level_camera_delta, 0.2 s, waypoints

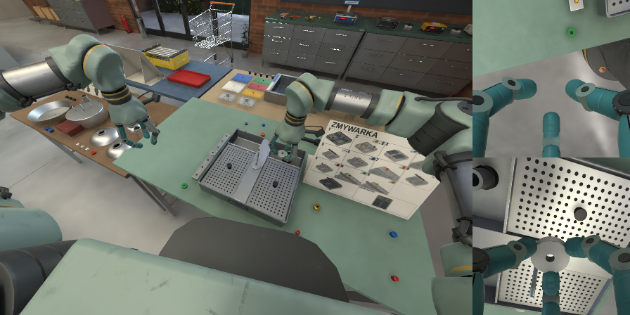R 176 450 387, 0 100 0, -66 0 -75, 31, tips 0 -24 147, 20 12 146, -20 11 146. L -301 372 376, 0 100 0, 98 0 -19, 33, tips 0 24 147, 21 -12 147, -21 -12 147. Base. Camera 661, 0 78 63, 100 0 0

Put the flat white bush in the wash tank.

R442480530500500500485t500512496i487492494m512491494 L500500500500500500501t500500500i501500500m500500500 B500500500
